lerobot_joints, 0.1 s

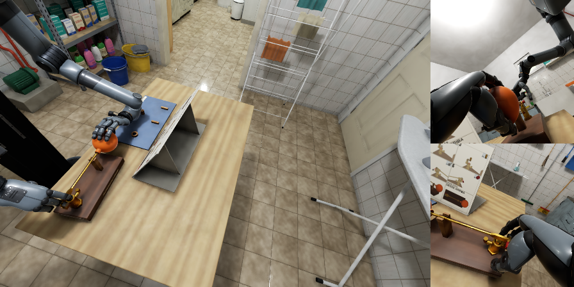R joints 12 24 -48 102 14 -53 43, 502 -2 891, -9 25 -96, 95 30 -1, 32, tips 17 13 124, 27 80 125, 6 44 75, -13 40 67. L joints -6 13 22 68 120 -96 -104, 406 224 889, 38 -86 -35, -24 27 -93, 82, tips 16 2 124, 28 -95 125, 6 -99 124, -17 -94 121. Torso joints 803. Base. Camera 978 66 1510, -27 56 -78, 81 57 13
{"right_j1.pos": 12.2, "right_j2.pos": 24.2, "right_j3.pos": -47.6, "right_j4.pos": 101.6, "right_j5.pos": 13.9, "right_j6.pos": -53.3, "right_j7.pos": 42.6, "right_grip.pos": 33, "right_thumb_x.pos": 16.7, "right_thumb_y.pos": 13.0, "right_thumb_z.pos": 123.7, "right_index_x.pos": 26.5, "right_index_y.pos": 79.7, "right_index_z.pos": 125.2, "right_middle_x.pos": 5.6, "right_middle_y.pos": 43.6, "right_middle_z.pos": 74.8, "right_ring_x.pos": -13.1, "right_ring_y.pos": 40.2, "right_ring_z.pos": 66.6, "left_j1.pos": -5.8, "left_j2.pos": 12.6, "left_j3.pos": 21.8, "left_j4.pos": 68.3, "left_j5.pos": 120.1, "left_j6.pos": -96.2, "left_j7.pos": -104.5, "left_grip.pos": 86, "left_thumb_x.pos": 15.8, "left_thumb_y.pos": 1.9, "left_thumb_z.pos": 123.8, "left_index_x.pos": 28.0, "left_index_y.pos": -94.8, "left_index_z.pos": 125.1, "left_middle_x.pos": 5.6, "left_middle_y.pos": -99.3, "left_middle_z.pos": 124.4, "left_ring_x.pos": -16.8, "left_ring_y.pos": -93.8, "left_ring_z.pos": 121.1, "t1.pos": 803.2, "forward.pos": 0.0, "left.pos": 0.0, "turn_left.pos": 0.0}

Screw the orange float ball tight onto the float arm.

{"right_j1.pos": 12.1, "right_j2.pos": 24.2, "right_j3.pos": -47.6, "right_j4.pos": 101.6, "right_j5.pos": 13.9, "right_j6.pos": -53.3, "right_j7.pos": 42.6, "right_grip.pos": 33, "right_thumb_x.pos": 16.9, "right_thumb_y.pos": 12.6, "right_thumb_z.pos": 123.8, "right_index_x.pos": 26.5, "right_index_y.pos": 79.4, "right_index_z.pos": 125.2, "right_middle_x.pos": 5.6, "right_middle_y.pos": 44.1, "right_middle_z.pos": 74.2, "right_ring_x.pos": -13.4, "right_ring_y.pos": 40.9, "right_ring_z.pos": 65.9, "left_j1.pos": -3.4, "left_j2.pos": 12.9, "left_j3.pos": 22.5, "left_j4.pos": 67.1, "left_j5.pos": 116.0, "left_j6.pos": -103.2, "left_j7.pos": -129.8, "left_grip.pos": 70, "left_thumb_x.pos": 17.8, "left_thumb_y.pos": -7.1, "left_thumb_z.pos": 124.8, "left_index_x.pos": 28.0, "left_index_y.pos": -88.9, "left_index_z.pos": 125.1, "left_middle_x.pos": 5.6, "left_middle_y.pos": -93.8, "left_middle_z.pos": 124.6, "left_ring_x.pos": -17.1, "left_ring_y.pos": -92.7, "left_ring_z.pos": 121.4, "t1.pos": 803.1, "forward.pos": -0.1, "left.pos": 0.1, "turn_left.pos": 0.0}
